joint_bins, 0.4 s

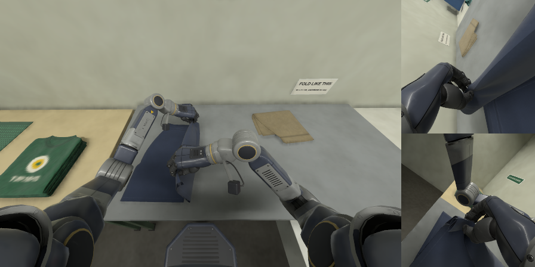R joints 35 37 -69 123 72 -71 -24, 296 69 1068, 0 43 -90, -1 90 43, 0, tips 15 43 122, 21 58 125, 4 57 124, -12 53 122, -27 54 109. L joints 17 52 -39 63 -113 69 106, 635 48 974, 36 -12 -93, -9 98 -17, 0, tips 16 -44 122, 21 -59 125, 4 -59 125, -13 -55 122, -27 -57 109. Torso joints 636. Base. Head 0 50. Camera 111 -7 1493, 64 1 -77, 0 -100 0

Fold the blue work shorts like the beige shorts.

131 127 128 129 129 127 127 0 128 128 128 128 128 128 128 128 128 128 128 128 128 128 128 127 128 128 128 127 128 129 0 128 128 128 128 128 128 128 128 128 128 128 128 128 128 128 128 128 129 128 128 128
